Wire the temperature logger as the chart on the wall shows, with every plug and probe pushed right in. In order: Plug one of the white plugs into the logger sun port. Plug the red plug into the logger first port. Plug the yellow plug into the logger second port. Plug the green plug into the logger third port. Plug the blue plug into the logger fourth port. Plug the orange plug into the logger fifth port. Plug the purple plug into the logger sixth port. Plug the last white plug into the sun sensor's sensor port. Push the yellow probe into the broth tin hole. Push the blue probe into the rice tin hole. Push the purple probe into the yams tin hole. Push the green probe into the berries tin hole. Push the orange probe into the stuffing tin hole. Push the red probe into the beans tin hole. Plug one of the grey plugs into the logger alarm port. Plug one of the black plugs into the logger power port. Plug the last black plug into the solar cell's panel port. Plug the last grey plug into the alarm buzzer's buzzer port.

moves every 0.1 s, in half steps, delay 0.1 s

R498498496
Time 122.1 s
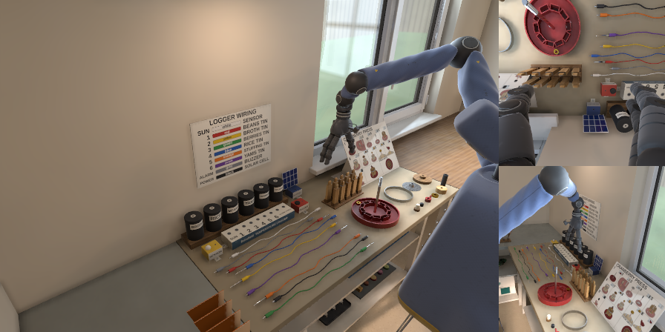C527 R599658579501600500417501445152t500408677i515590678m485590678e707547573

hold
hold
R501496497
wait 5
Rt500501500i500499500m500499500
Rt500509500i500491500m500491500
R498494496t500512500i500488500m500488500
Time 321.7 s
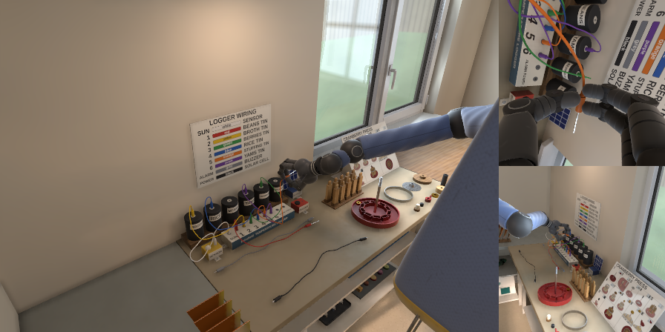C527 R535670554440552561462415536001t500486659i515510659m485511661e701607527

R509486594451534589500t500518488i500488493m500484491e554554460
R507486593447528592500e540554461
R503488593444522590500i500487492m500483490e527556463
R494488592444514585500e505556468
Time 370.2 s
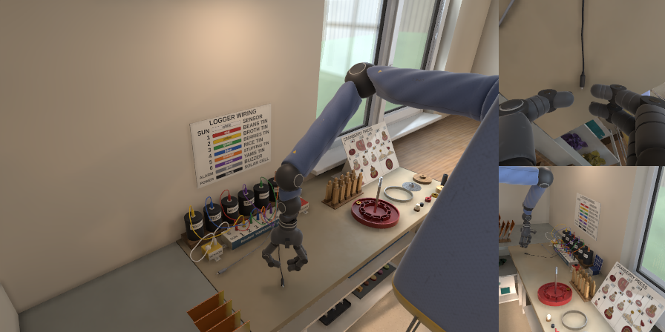C527 R526716459499600493600501503023t500477658i515522660m485522660e593563519

R493528473e493552491
R498514485
hold
hold
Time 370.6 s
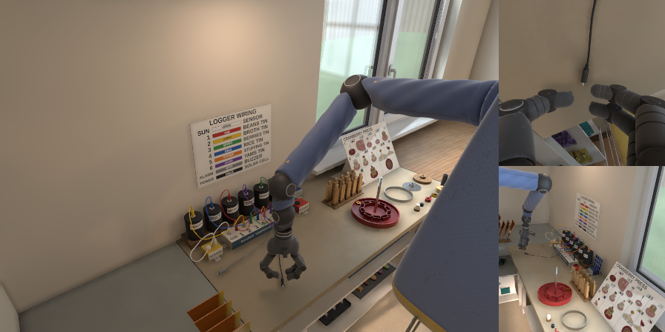C527 R525720456501600492600500507023t500477658i515522660m485522660e592569518

hold
R501514510
R503530523
R504536528500504500500
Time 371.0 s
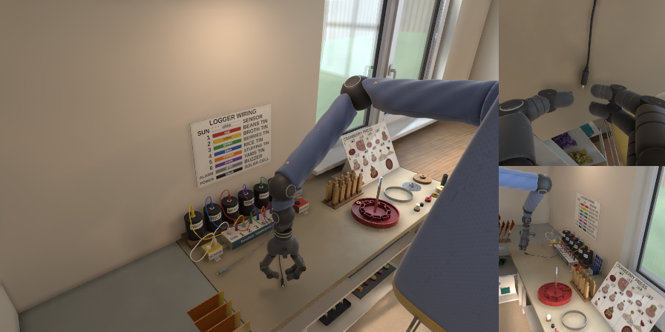C527 R525723458501600492600500507023t500477658i515522660m485522660e593571518

R502536527502508501500
R502536520
R501534510e513540501
R499526502e518546501
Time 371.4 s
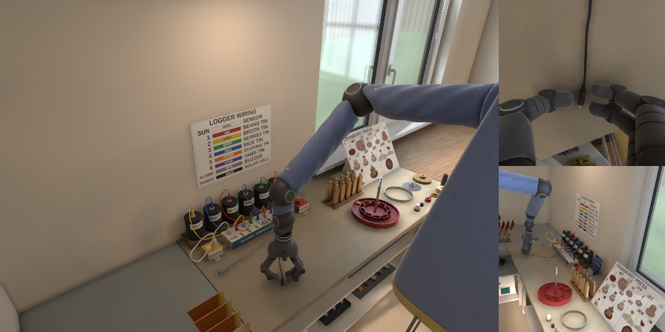C527 R525731463500600492600500504023t500477658i515522660m485522660e595578519

R501518498t500504500i500496500m500496500e520542502
Rt500505500i500495500m500495500
Rm500495500
Rt500503500i500496501m500495500
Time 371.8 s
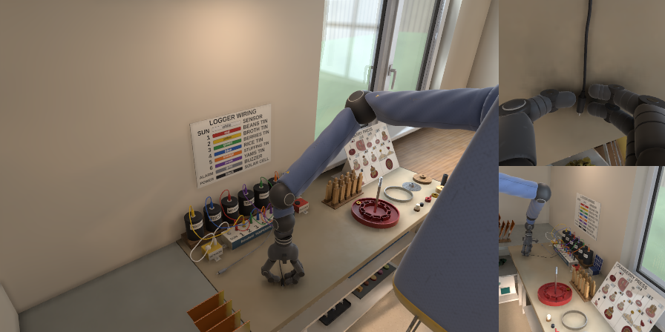C527 R526733463500600492600500504014t500481658i515518659m485518660e598583519

Rt500503500i500496501m500495500
Rt500503500m500495500
Rt500504500i500496501m500495500
Rt500504500m500495500
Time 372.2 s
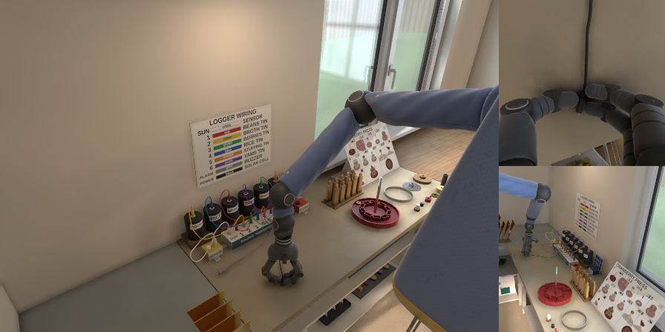C527 R525733463500600493600500504006t500484659i515514659m485513660e598583519

Rt500499500i500496501m500500499
Ri500496501m500501500
R499502497t500502499i500499500m500497499
Rt500504498m500496498
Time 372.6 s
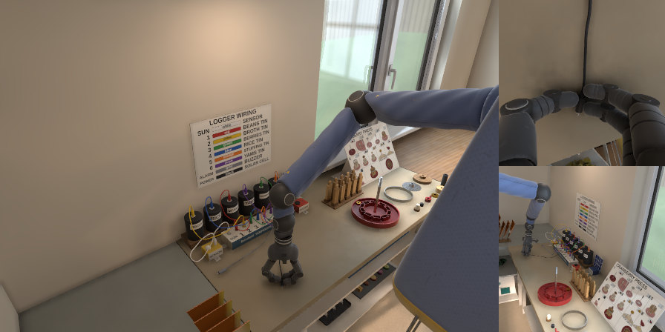C527 R526733463500600493600500504006t500483659i515511659m485513660e598583519

Rt500506498i500499499m500494498
R499500497t500511494i500494497m500491495
R501498498t500516490i500489494m500486492
Rt500517489i500487493m500485491
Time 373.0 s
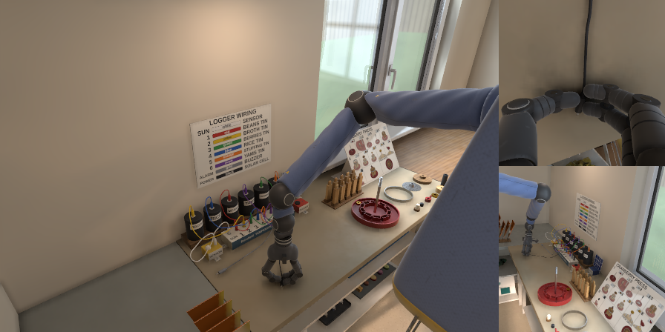C527 R525733463500600493600500504002t500486658i515511659m485511660e598583519

R501496498t500517489
R500486500
R500474504i500487493m500484491
R502458513t500514491i500489494m500487493
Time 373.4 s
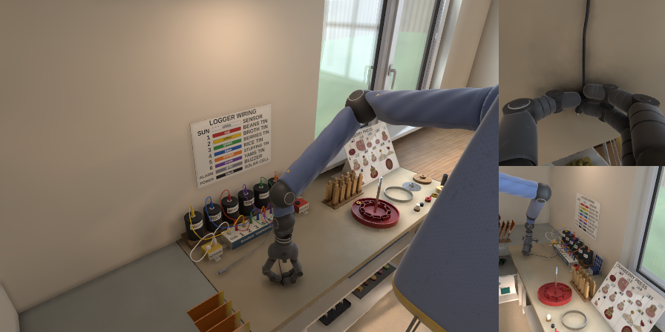C527 R526731464500600493600500504002t500487658i515511659m485511660e598581520

R503442518502504501500t500512493i500491496m500488495
R501424522507518504500
R504416524512538507500t500513492i500490495m500487494
R507412527514558511500m500487493e542456527
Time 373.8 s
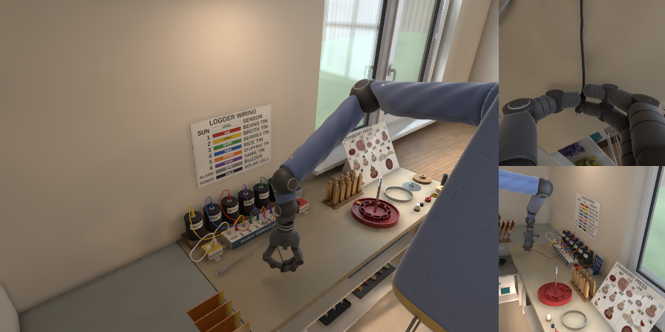C527 R526716470496600498599504489002t500486659i515511659m485511661e604572525

R508416530514572515500t500516490i500488493m500486492e543460526
R509422543510582518500t500517489i500487493m500484491e553470527
R514434555508590521500t500518488i500486492e561486527
R517452569506592525500e571502529
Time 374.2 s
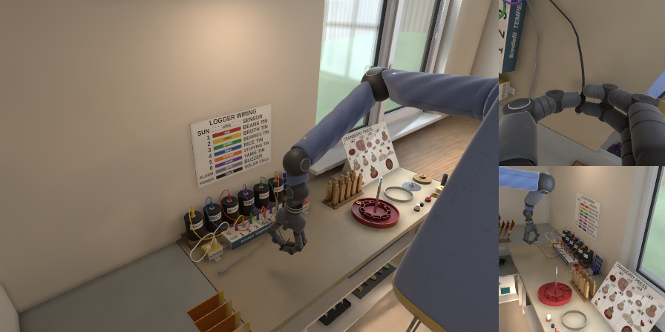C527 R529699480484598512574520436001t500487659i515511659m485510660e616565531

R524470577502590527500e580514527
R527484584499590532500e588522525
R527492584497590536500e592530522
R527496584495588539500e596538518
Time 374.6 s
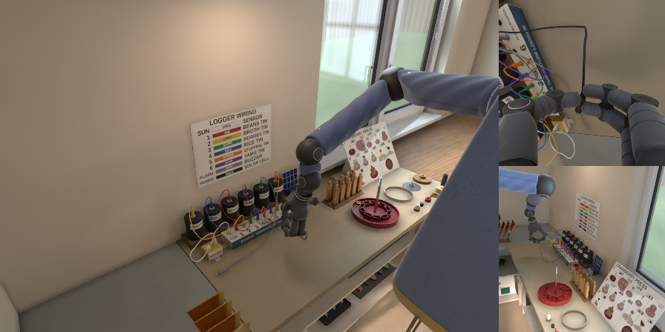C527 R534695498474593526511529405001t500487659i515511659m485510660e634569536

R527496584493584543500e607544516
R527494584491582546500e611548509
R528496585490582548500e615552506
R527496586488580551500e621556500
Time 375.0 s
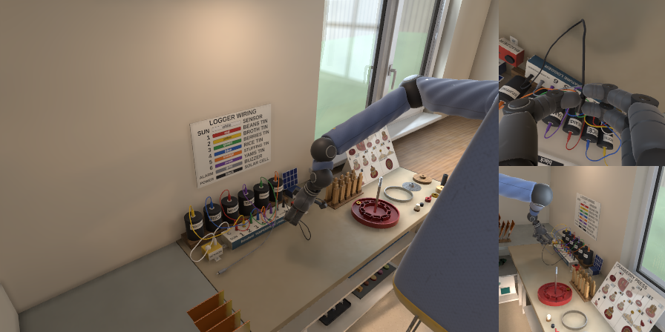C527 R539694517465585539445515418001t500487659i515511659m485510660e656578539

R527496586485576556500e627556490
R527496586483574560500e632554486
R527494586482572561500e627554479
R528496585480568565500e619548473
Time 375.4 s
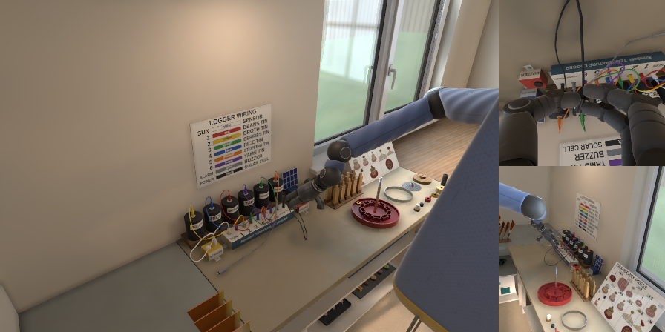C527 R545693537457575550411474462001t500487659i515510659m485510660e681589536

R527494584480564568500e611544471
R526494585478562571500e598546468
R527494586475558573500e583546466
R527494586474554575500e572544466
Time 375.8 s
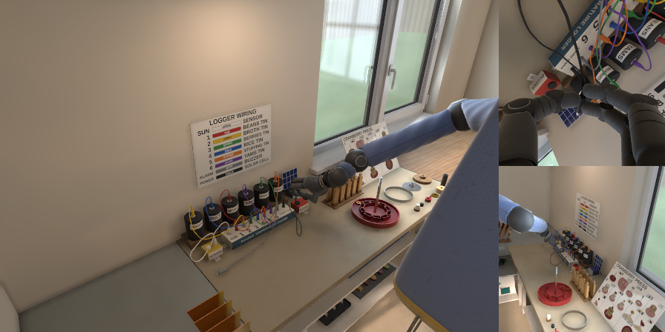C527 R551693556450562560429430513001t500487659i515510659m485510660e701599530

R527494586474552578500e558550465
R527494586473548580500e548554463
R526496585470544580500e538554464
R527496586469540582500e528554465
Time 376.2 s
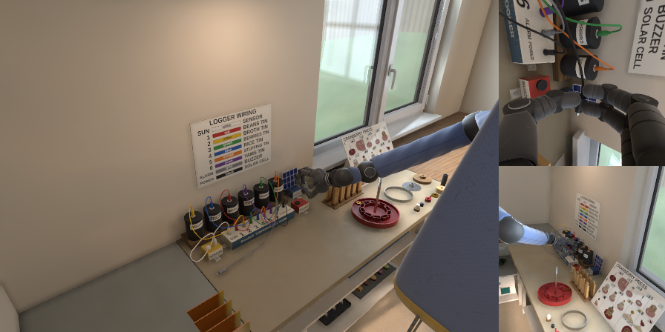C527 R556692576444546568488414549001t500487659i515510659m485510660e712609523

R526498585469538582500e518558466
R521506585468534584500e506564466
R513516583467528585500e490570466
R503536576469524582500e468582464
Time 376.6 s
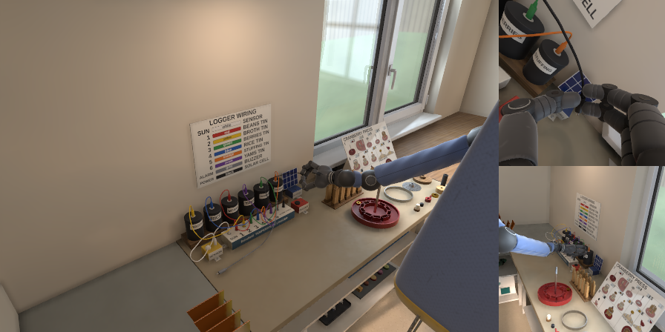C527 R561693595439529574550442564001t500487659i515510659m485510660e714621516

R491552565474518575500e446592463
R482560545482512564500e430596460
R480558530491508550500e425588462
R482548515497506528500e436562471
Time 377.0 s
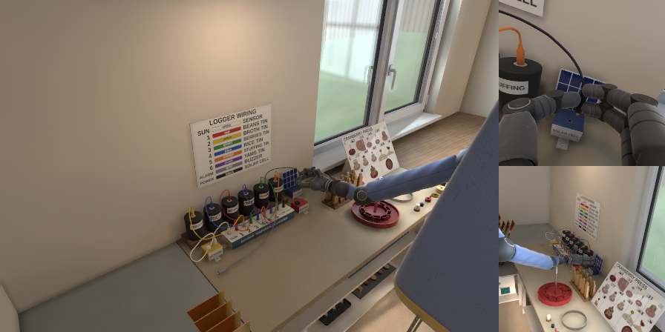C527 R558705607437512577575483564001t500487659i515510659m485510660e702639508

R486532508
R491512504
Rt500516490i500489494m500486492
Rt500513492i500491496m500487494
